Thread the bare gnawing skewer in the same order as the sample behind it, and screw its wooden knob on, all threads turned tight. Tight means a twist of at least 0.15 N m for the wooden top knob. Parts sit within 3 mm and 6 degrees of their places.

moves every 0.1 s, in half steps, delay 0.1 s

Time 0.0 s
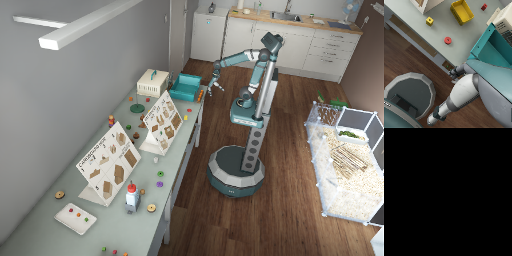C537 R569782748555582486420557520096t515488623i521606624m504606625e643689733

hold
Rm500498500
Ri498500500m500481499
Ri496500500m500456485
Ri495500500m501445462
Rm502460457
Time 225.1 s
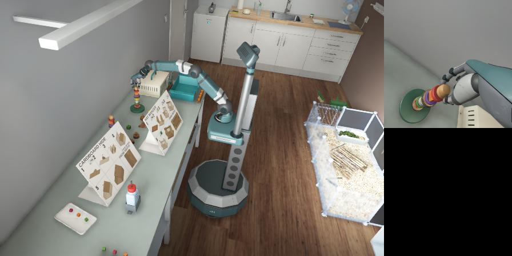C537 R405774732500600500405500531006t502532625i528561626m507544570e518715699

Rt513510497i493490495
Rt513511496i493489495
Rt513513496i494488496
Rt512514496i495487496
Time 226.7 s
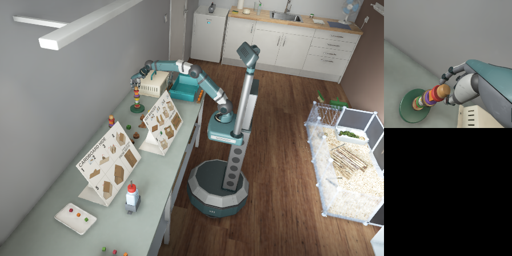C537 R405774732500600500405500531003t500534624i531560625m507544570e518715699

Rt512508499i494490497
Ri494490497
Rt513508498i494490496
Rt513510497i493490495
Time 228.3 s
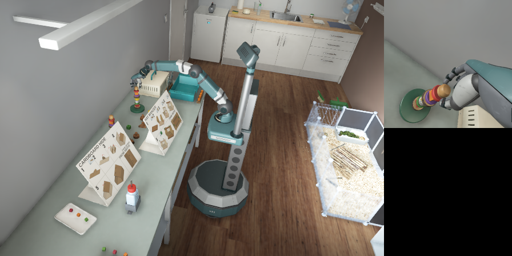C537 R405774731500600500405500531015t501525624i528567625m507544570e518715699

Rt499510500i502491499
Rt508513499i495488497
Rt511514499i492486496
Rt512508500i494489497
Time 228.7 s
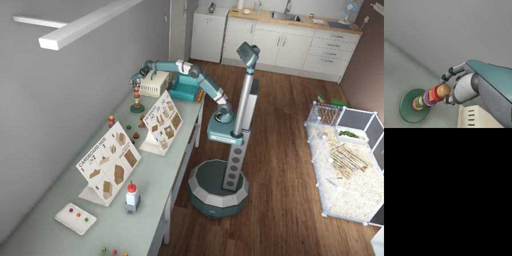C537 R405774731500600500405500531003t500534624i530560625m507544570e518715699

Rt512508499i494490496
Rt512508498i493490496
Rt512509497i492490495
Rt513510497i493489496
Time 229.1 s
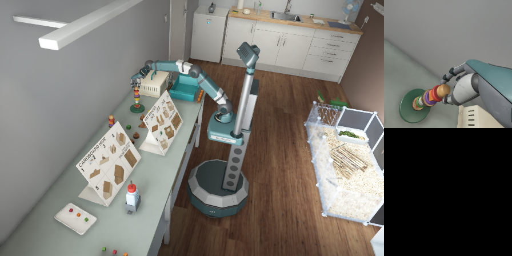C537 R405774732500600500405500531008t504531625i526563626m507544570e518715699

Rt513511496i493488495
Rt513513496i494488495
Rt511514496i494487496
Rt509515496
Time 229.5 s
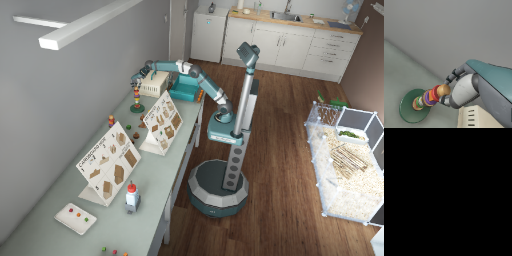C537 R405774732500600500405500531013t513527625i518566625m507544570e518715699

Rt502499500i497501500
Rt500496500i499504500
Rt499495500i501504500
Rt495497500i505502500
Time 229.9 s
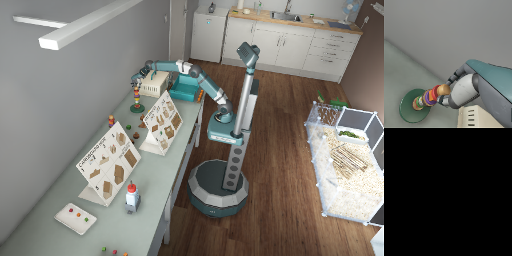C537 R405774731500600500405500531018t515524625i515570625m507544570e518715699

Rt488501500i511498500
Rt485506500i515494500
Rt486508499i513492499
Rt495509499i506492499
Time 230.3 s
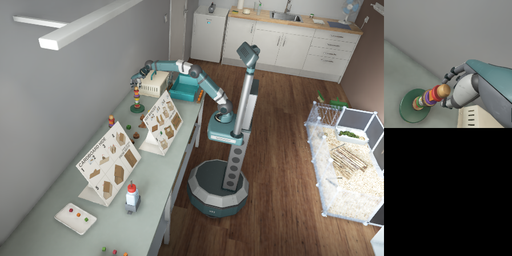C537 R405774731500600500405500531012t499527625i531565625m507544570e518715699

Rt504512499i497489498
Rt510514499i492486497
Rt512509500i493489497
hold
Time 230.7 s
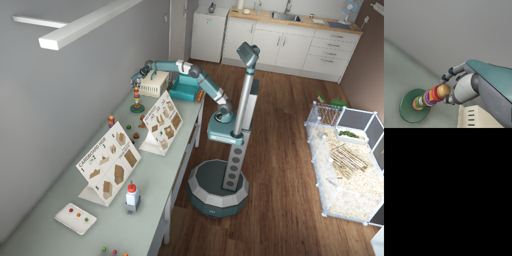C537 R405774731500600500405500531003t500534624i530560625m507544570e518715699

Rt512508499i493490496
Rt513509498
Rt513510497i492490495
Rt513511496i493489495
